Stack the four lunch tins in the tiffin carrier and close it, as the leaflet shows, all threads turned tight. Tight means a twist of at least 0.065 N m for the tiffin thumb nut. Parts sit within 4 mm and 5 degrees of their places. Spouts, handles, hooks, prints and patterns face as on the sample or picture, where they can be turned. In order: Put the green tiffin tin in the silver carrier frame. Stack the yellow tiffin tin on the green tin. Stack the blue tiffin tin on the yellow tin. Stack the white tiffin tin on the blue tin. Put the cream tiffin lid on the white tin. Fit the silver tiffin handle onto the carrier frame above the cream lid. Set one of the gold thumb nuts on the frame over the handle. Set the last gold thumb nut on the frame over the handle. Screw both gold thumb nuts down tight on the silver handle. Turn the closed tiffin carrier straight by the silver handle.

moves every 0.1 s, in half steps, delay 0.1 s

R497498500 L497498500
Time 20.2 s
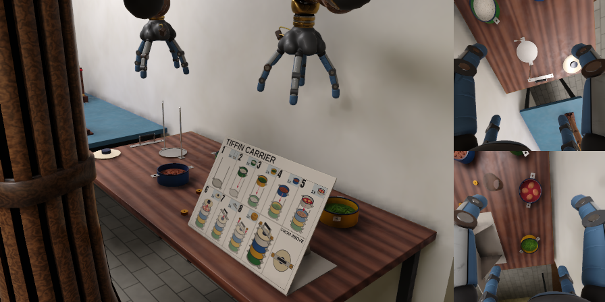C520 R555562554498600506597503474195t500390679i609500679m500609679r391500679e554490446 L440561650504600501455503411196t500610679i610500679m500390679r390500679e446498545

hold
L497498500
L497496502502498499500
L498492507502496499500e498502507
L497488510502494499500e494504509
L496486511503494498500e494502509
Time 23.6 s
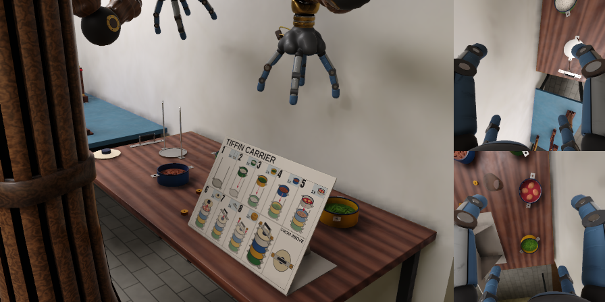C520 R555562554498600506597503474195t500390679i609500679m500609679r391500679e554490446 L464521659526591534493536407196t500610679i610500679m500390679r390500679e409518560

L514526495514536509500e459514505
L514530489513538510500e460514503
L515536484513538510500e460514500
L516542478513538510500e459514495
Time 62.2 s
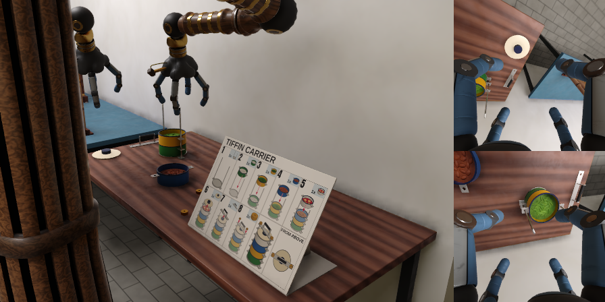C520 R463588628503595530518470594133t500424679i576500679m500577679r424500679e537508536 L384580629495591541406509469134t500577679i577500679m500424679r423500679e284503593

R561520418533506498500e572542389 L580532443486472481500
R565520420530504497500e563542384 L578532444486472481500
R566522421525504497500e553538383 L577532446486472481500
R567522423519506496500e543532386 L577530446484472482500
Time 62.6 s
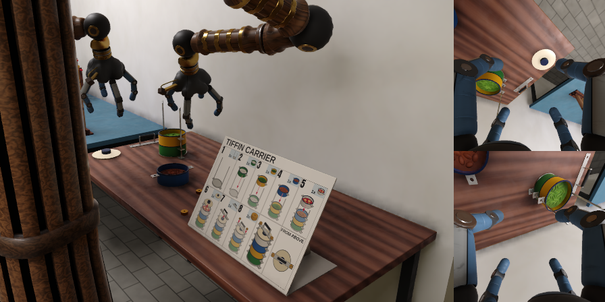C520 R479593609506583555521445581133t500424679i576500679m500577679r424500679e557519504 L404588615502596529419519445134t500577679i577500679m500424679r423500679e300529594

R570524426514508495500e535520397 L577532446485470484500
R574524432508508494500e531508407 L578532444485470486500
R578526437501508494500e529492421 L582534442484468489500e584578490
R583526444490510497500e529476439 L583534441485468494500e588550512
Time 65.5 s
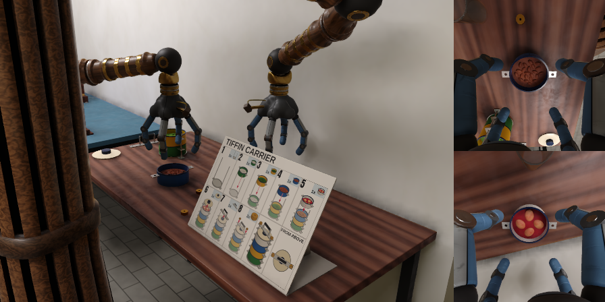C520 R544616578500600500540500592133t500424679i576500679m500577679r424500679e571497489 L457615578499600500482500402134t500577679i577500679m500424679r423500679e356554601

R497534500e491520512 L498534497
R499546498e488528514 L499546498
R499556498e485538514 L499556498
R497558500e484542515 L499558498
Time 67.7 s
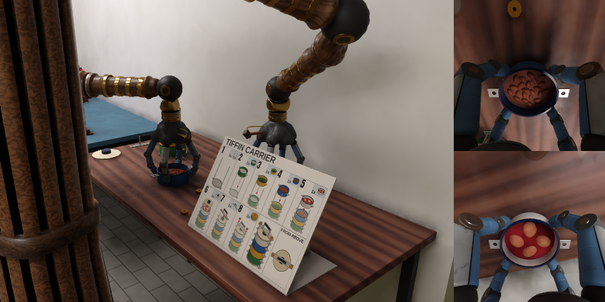C520 R544636578500600500540500592102t500440679i561500679m500562679r439500678e567510493 L457636578499600500482500402103t500560679i562500679m500438679r440500679e355559596

Rr544500484
hold
Lt500470490
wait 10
L499496498
R499488498 L499488498
R499478498 L499478498
R499462498 L497464500
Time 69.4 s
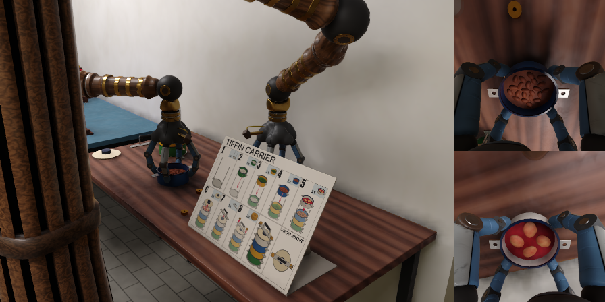C520 R544636578500600500540500592102t500441678i561500679m500562679r439500678e567509492 L457636578499600500482500402102t500560678i562500678m500438679r440500678e355559596

R497448500e510470500 L499450498i455498484
R500442500e511464502 L499442498
R499444498e510468497 L499444498
R499456498e506480498 L499458498
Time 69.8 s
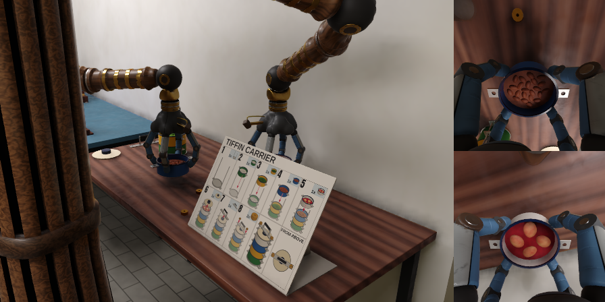C520 R544626578500600501540499592102t500441678i561500679m500562679r439500678e569503491 L457626578500600500482500402102t500559678i562500678m500438679r440500678e355557598

R497470500e502488503 L500472500
R497484500 L499484498
hold
hold
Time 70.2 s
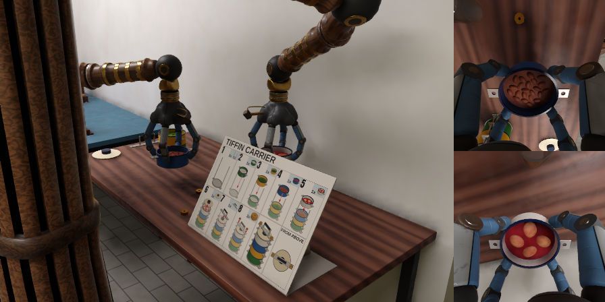C520 R544620578500600500540500592102t500441678i561500679m500562679r439500678e571499490 L457620578499600500482500402102t500559678i562500678m500438679r440500678e355556599

hold
L494492502500504500500
L488486507500510500500
Rr544501484 L481478514500516500500
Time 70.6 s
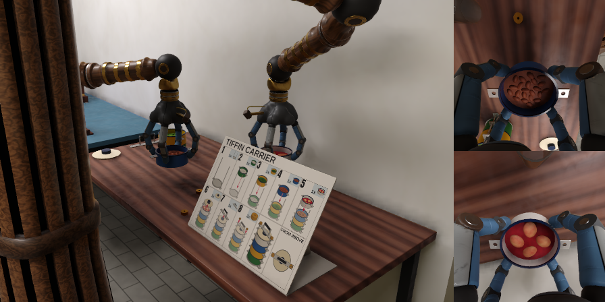C520 R544620578500600500540500592102t500441678i561500679m500562679r439500678e571499490 L456619578499600500479500402102t500559678i562500678m500438679r440500678e355556600

L476470518500522500500e483466530
L469462523500530500500e476456538
L465458526500534500500e471452539
L464456529500534500500e470450537
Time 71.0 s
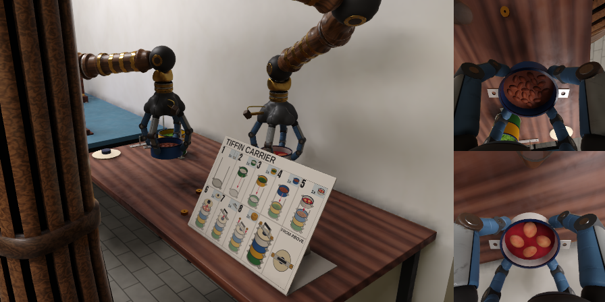C520 R544620578500600500540500592102t500441678i561500679m500562679r439500678e571499490 L451613583500600500461500408102t500559678i562500678m500438679r440500678e351549606

L465456531498534501500i455499483m502546483
L469456533498536501500
L473456535500536500500
L479456538500534500500
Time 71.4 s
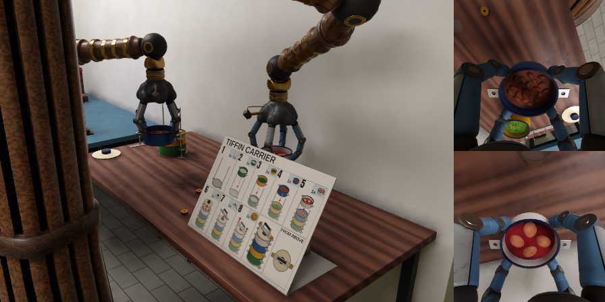C520 R544620578500600500540500592102t500441678i561500679m500562679r439500678e571499490 L443602591500600500435500424102t500559678i562500678m500438679r440500678e342535615

L483456540501534502500
L486456545501536502500
L491454549500536500500e493440530
L498454554500534500500e494440529
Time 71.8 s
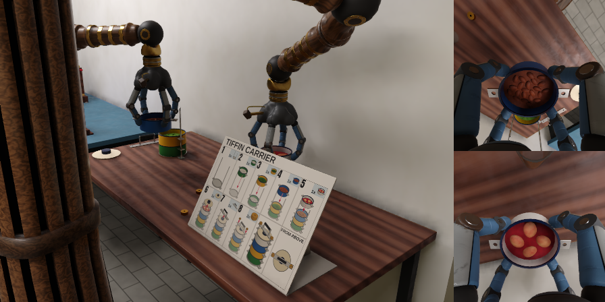C520 R544620578500600500540500592102t500441678i561500679m500562679r439500678e571499490 L440593601499600500416500445102t500559678i562500678m500438679r440500678e338523621

L504456559500534500500e502444526
L506456565500534500500e505448524
L510454570502534499500e507448522
L510454574502536499500e511448522
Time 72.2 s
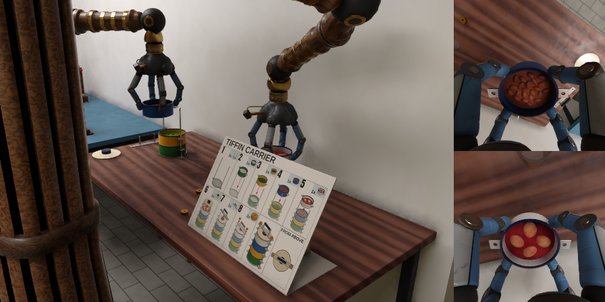C520 R544620578500600500540500592102t500441678i561500679m500562679r439500678e571499490 L442584616500600500405500469102t500559678i562500678m500438679r440500678e338511626

L513456578503536500500e515450521
L515456581503534500500e521454519
L518458581500534500500e523456518
L518468579500532500500e524466515
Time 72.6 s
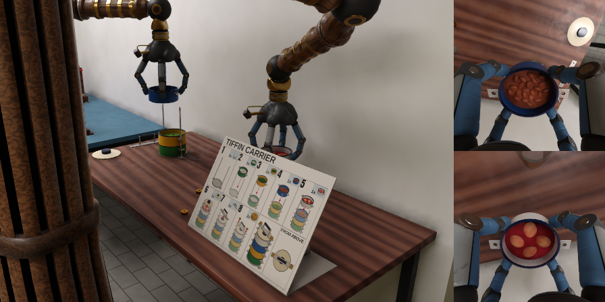C520 R544620578500600500540500592102t500441678i561500679m500562679r439500678e571499490 L445575634500600500400500496102t500559678i562500678m500438679r440500678e341500630

L515486571502528499500e526480511
L510514550502520499500e521498505
L505534531503514500500e516510501
L502536513
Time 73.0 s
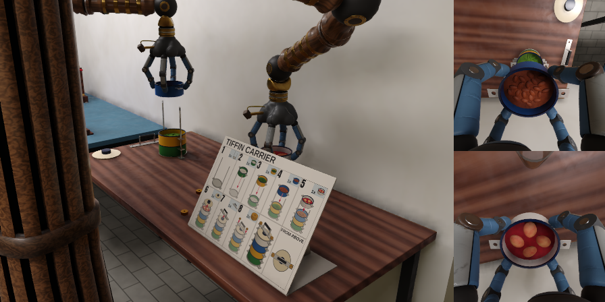C520 R544620578500600500540500592102t500441678i561500679m500562679r439500678e571499490 L448577645500600500401500512102t500559678i562500678m500438679r440499678e344498631

L498526501502502499500i455498483m503546483r543499484
L498512497
L498502497
hold
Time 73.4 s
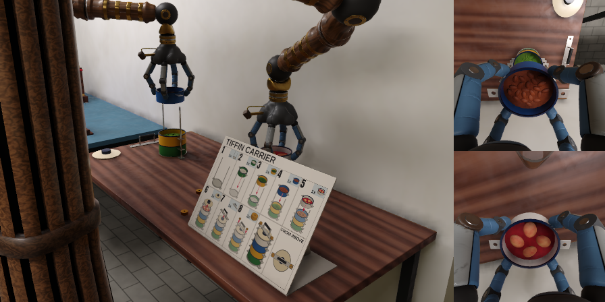C520 R544620578500600500540500592102t500441678i561500679m500562679r439500678e571499490 L448582646500600501401500514102t500559678i562500678m500438679r440499678e345501631

hold
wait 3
L500494497
hold
hold
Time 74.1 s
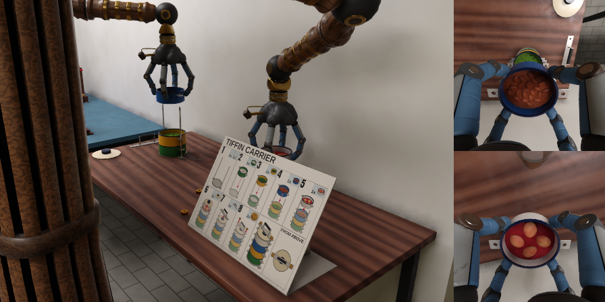C520 R544620578500600500540500592102t500441678i561500679m500562679r439500678e571499490 L449582646500600501401500514102t500559678i562500678m500438679r440499678e345501631

Li454497483r543500484
hold
L498502497
L498510497
L499522496
Ri456501484r544502484 L500532497
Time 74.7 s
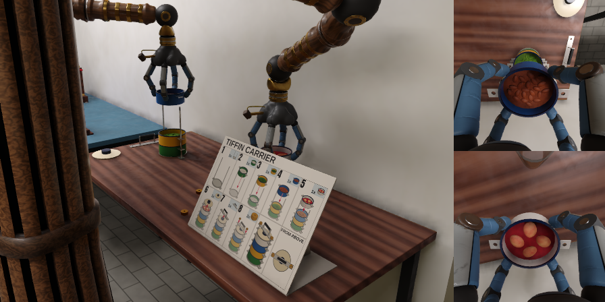C520 R544620578500600500540500592102t500441678i561500679m500562679r439500678e571499490 L448585646500600501401500514102t500559678i562500678m500438679r440499678e345503630

L500534497
L499528498
L498520497e510508500
L498514497e510506500
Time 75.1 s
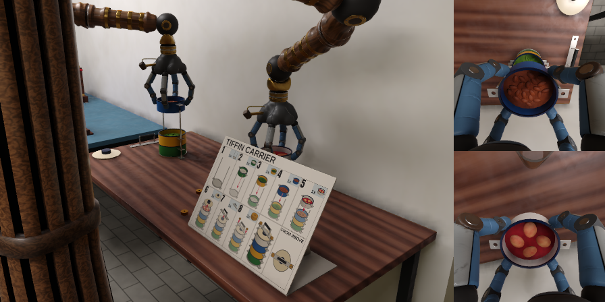C520 R544620578500600500540500592102t500441678i561500679m500563679r439501678e571499490 L448592646500600501401500514102t500559678i562500678m500438679r440499678e346506629

L499510498e510506500
L499510498
L500506497
hold
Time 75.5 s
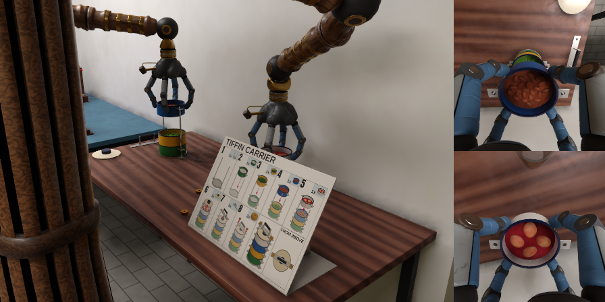C520 R544620578500600500540500592102t500441678i561500679m500563679r439501678e571499490 L448595646500600501401500514102t500559678i562500678m500438679r440499678e346507629

hold
L498496497
Li454496482m502546483r542501484
hold
L499496498
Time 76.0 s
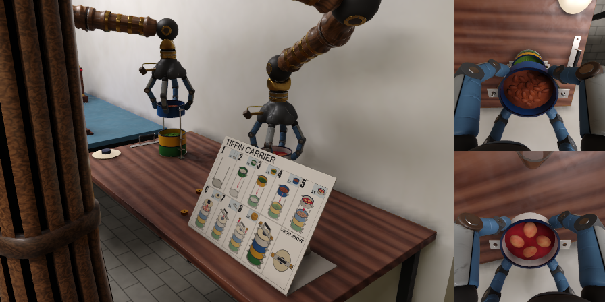C520 R544620578500600500540500592102t500441678i561500679m500563679r439501678e571499490 L448596646500600501401500514102t500559678i562500678m500438679r440499678e346508629

L499504498
L499516498
L499534498
L499546498
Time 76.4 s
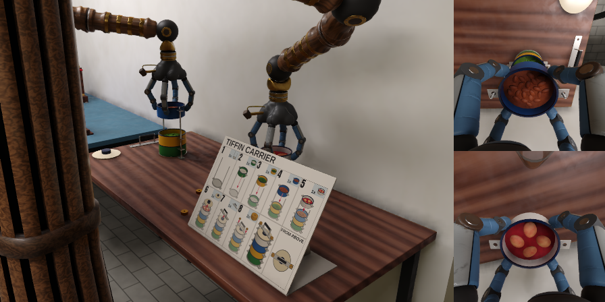C520 R544620578500600500540500592102t500441678i561500679m500563679r439501678e571499490 L448599646500600501401500514102t500559678i562499678m500438679r440499678e347510628

L500552497e517528492
L500550497e516520495
L499538498
L498524497
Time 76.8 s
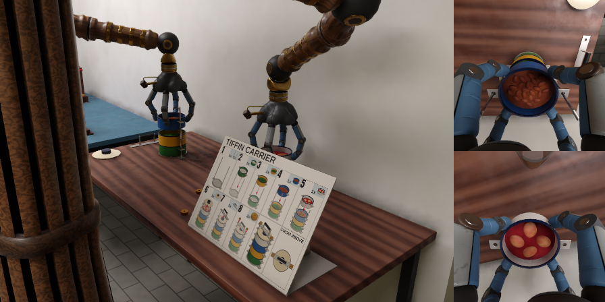C520 R544620578500600500540500592102t500441678i561500679m500563679r439501678e571499490 L449609646500600501401500514102t500559678i562499678m500438679r440500678e348514627

L498514497
L499510498
hold
L500498497
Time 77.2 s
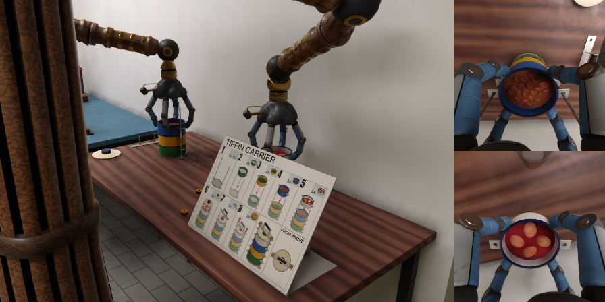C520 R544620578500600500540500592102t500441678i561500679m500563679r439501678e571499490 L448615646500600501401500514102t500559678i562499678m500438679r440500678e349517626

hold
Li454497483r542500485
L499500498t500477493i464498489m502536489r532500490
Lt500492498i487499498m501513498r512500498
Lt500501500i501500500m500500501r499500500
Lt500501500i501500500m500499500r499500500
Lt500501500i501500500m500499500r499500500
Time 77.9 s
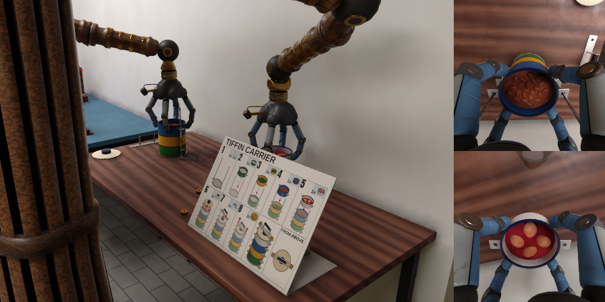C520 R544620578500600500540500592102t500441678i561500679m500563679r439501678e571499490 L449615646500600501401500514108t500562678i564500678m499435679r437500679e349517626

Ri455502483m499454482 Lt500502500i501500500m500498500r499500500
Lt500506500i505500500m500495500r494500500
Lt500513500i512500500m501489500r487500500
hold
Li506500500m500495500r493500500
Lt500502500
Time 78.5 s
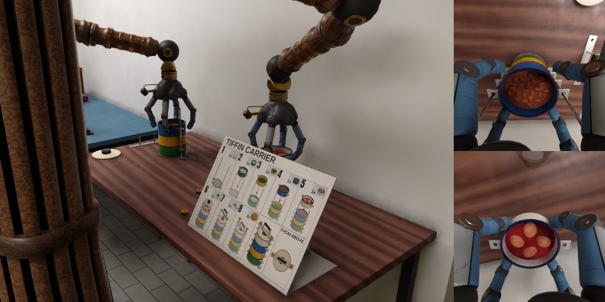C520 R544620578500600500540500592102t500441678i561501679m500563679r439500678e571499490 L449615646500600501401500514127t500573679i574500679m500426679r427500679e349517626

hold
L499496498
L499488498
L499476498
L499458498
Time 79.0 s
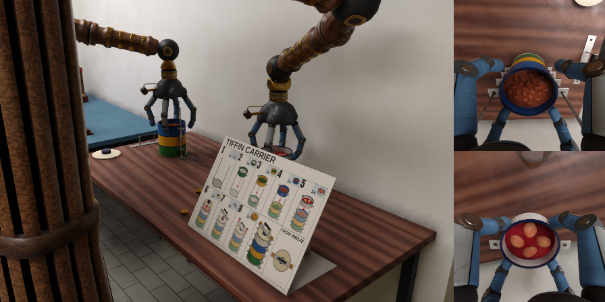C520 R544620578500600500540500592102t500441678i561501679m500563679r439500678e571499490 L448612646500600501401500514131t500575679i575500679m500425679r425500679e348516626

L499442498
L499424498e501462514
L500414497e499454516
L499418498
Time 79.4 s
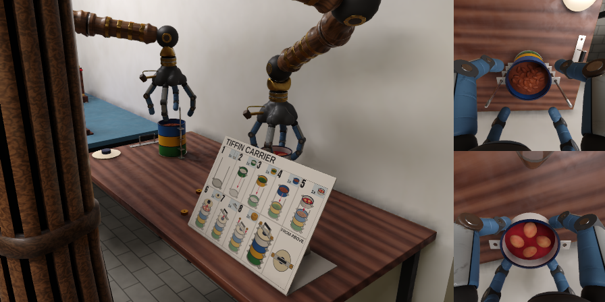C520 R544620578500600500540500592102t500441678i561501679m500563679r439500678e571499490 L449599646500600502401500514131t500575679i575500679m500425679r425500679e347511628

Rt500529491i456501484m501454483 L499430498
L499448498
L499468498
L499484498
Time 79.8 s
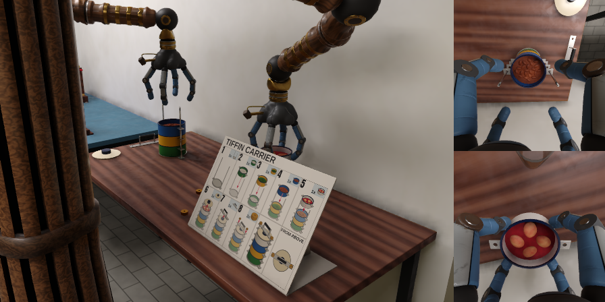C520 R544620578500600500540500592102t500441678i561501679m500563679r439501678e571499490 L448586646500600501401500514131t500575679i575500679m500425679r425500679e345503630

hold
hold
hold
R499484498 L492498499504500499500t500494500i494500500m500505499r506500500
R496470501 L482496499508500497500t500488500i488500500m500511499r511500500
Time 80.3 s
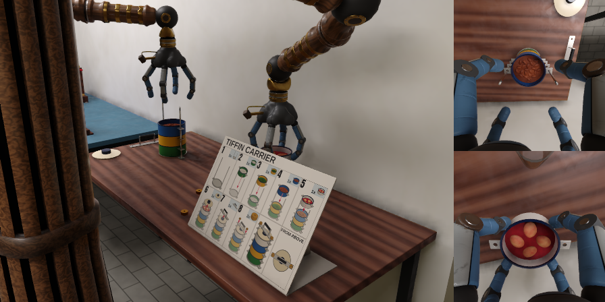C520 R544620578500600500540500592102t500441678i561501679m500563679r439501678e571499490 L448585646500600501401500514131t500575679i575500679m500425679r425500679e345503630

R484452509500498500500 L466494501515500494500t500488500i488500500m500512500r512500500e460494493
R468438521 L452492503523500491500t500488500i488500500m500512500r512500500e442494486
R445438536500496500500 L439490505529500489500t500489500i488500500m500512500r512500500e425498476
R427448549500494500500e479482563 L433488507532500489500t500489500i488500500m500512500r512500500e415498469
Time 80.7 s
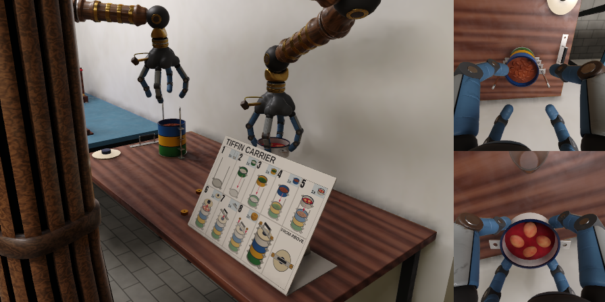C520 R539609581500600500539500592102t500441678i561501679m500563679r439501678e571493494 L441584648505599515401503514102t500560679i561500679m500439679r439500679e330501626

R419456555498494501500e472488573 L427488509533500488500t500489500i488500500m500512500r512500500e409500461
R420460557500494500500e466490575 L423488507533500488500t500489500i488500500m500512500r512500500e405502453
R419462555500494500500e463494575 L416488508533500491500t500489500i488500500m500512500r512500500e404504444
R417462556500492500500e460494574 L407484509531498492500t500496500i496500500m500504500r504500500e402500435
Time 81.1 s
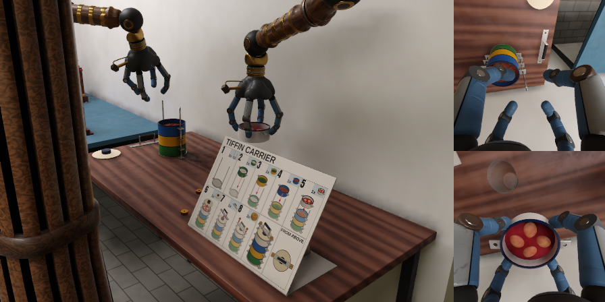C520 R524601592500600500535500594102t500441678i561501679m500563679r439501678e566490505 L427582650513592536401508515076t500547679i548500679m500452679r452500679e314501619

R417462556501492502500e456494572 L401484511525498497500t500492497i489500496m500511496r512500496e408488436
R419460555501494502500e454492569 L400484512520498503500t500498500i498500500m500502500r502500500e423478443
R421462554501494502500e450492570 L400482512513496508500t500497501i497500501m500503501r503500501e436466450
R419464555503492500500e445494571 L401482514508496511500m500500502
